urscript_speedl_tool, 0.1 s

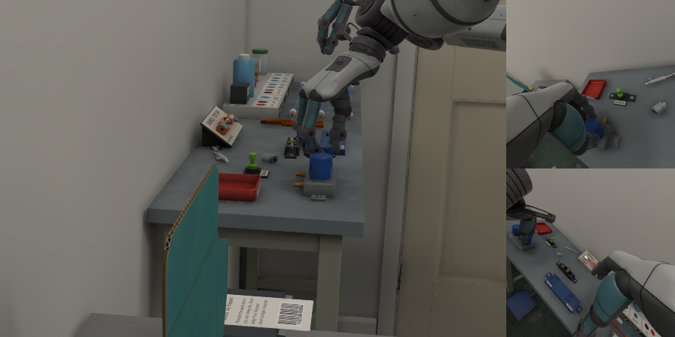R 231 217 1767, 0 100 0, -98 0 -18, 119, tips 21 -14 152, 30 130 154, 6 130 155. L 133 352 1431, 0 100 0, 76 0 65, 26, tips 22 -34 153, 34 -81 155, 9 -80 154. Base. Camera 418, 1 27 96, 100 -3 0

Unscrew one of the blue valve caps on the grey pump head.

speedl(in_tool([0.000, 0.000, 0.000, 0.00, 0.00, 0.00]), a=5) # right
rq_move(0) # right
set_thumb([0.000, 0.000, 0.000]) # right
set_index([0.000, 0.000, 0.000]) # right
set_middle([0.000, 0.000, 0.000]) # right
speedl(in_tool([0.000, 0.000, 0.000, 0.00, 0.00, 0.00]), a=5) # left
rq_move(228) # left
set_thumb([-0.052, 0.297, 0.112]) # left
set_index([0.032, -0.154, 0.050]) # left
set_middle([0.004, -0.132, 0.059]) # left
set_base([0.000, 0.000, 0.00])
